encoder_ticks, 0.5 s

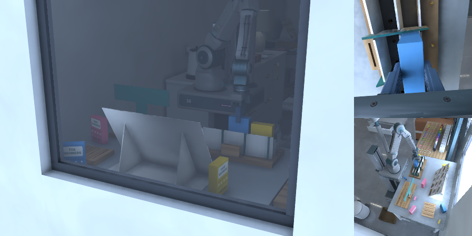R joints -75 29 -31 140 44 21 96, 277 239 937, 0 -1 -100, -100 0 0, 33. Torso joints 612. Base. Camera 2051 885 1507, -84 -45 -29, -47 88 -1
1192,2378,1700,3637,2550,2282,3136,33,612,0,0,2048

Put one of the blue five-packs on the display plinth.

1241,2403,1754,3637,2595,2248,3091,28,612,0,0,2048
